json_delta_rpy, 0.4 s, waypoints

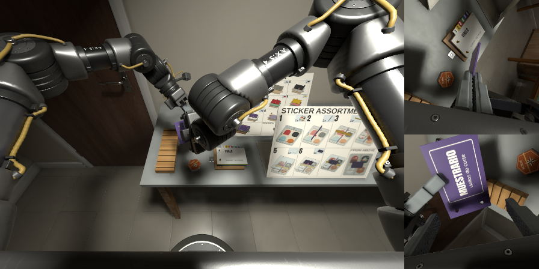R 468 49 219, 58 35 -74, -69 -26 -67, 99. L 548 34 212, -33 -59 -74, -72 -34 60, 2. Base. Head 0 50. Camera 127 0 617, 64 0 -77, 0 -100 0

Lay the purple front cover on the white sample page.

{"right": {"position": {"x": 11.0, "y": 7.9, "z": -6.5}, "rotation": {"roll": 0.9, "pitch": -4.5, "yaw": 1.5}}, "left": {"position": {"x": 5.6, "y": -12.5, "z": 1.2}, "rotation": {"roll": 0.1, "pitch": 6.3, "yaw": 3.5}, "grip": 0.00}}
